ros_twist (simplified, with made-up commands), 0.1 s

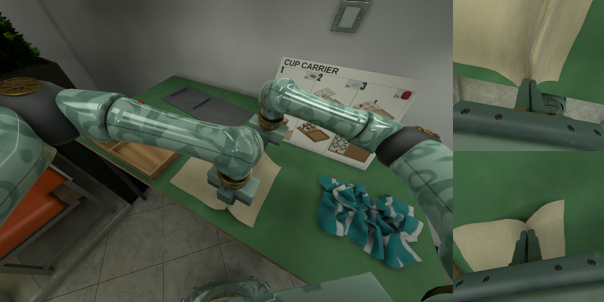R 514 -184 85, 3 3 -100, -64 -77 -4, 2. L 351 -50 86, 2 2 -100, -63 -78 -3, 2. Base. Head -9 49. Camera 180 -12 485, 65 -10 -75, -15 -99 0

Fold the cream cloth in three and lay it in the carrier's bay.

right_twist: {linear: {x: 0.051, y: 0.077, z: 0.207}, angular: {x: 0.19, y: -0.10, z: 0.04}}
right_gripper: {position: 0.002}
left_twist: {linear: {x: 0.058, y: 0.071, z: 0.206}, angular: {x: 0.13, y: -0.05, z: 0.08}}
left_gripper: {position: 0.000}
cmd_vel: {linear: {x: 0.000, y: 0.000}, angular: {z: 0.00}}
head: {pan: 0.00, tilt: 0.00}
